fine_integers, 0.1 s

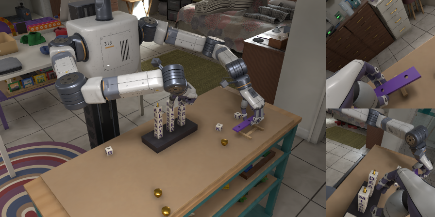R 518 -7 995, -40 1 -92, -1 100 1, 35, tips 15 22 124, 24 72 125, 7 72 125, -10 41 66, -21 39 59. L 685 253 875, 1 0 -100, -100 0 -1, 20, tips 14 -28 124, 24 -62 126, 6 -63 125, -10 -40 58, -22 -40 53. Base. Camera 1189 -668 1564, -63 56 -53, 67 74 -1
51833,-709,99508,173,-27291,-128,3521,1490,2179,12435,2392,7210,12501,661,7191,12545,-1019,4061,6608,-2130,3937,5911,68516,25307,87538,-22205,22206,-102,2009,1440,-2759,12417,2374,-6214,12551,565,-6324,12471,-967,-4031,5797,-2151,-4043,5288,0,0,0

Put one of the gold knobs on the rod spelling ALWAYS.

54815,-3887,98474,-319,-27848,-156,3567,1503,2145,12434,2390,7238,12499,657,7214,12541,-1023,4079,6575,-2084,3948,5956,65829,21511,90338,-22207,22208,35,512,1796,-5630,11336,2177,-4656,11960,527,-5158,11930,-975,-4064,5723,-2151,-4143,5088,1,-19,-1
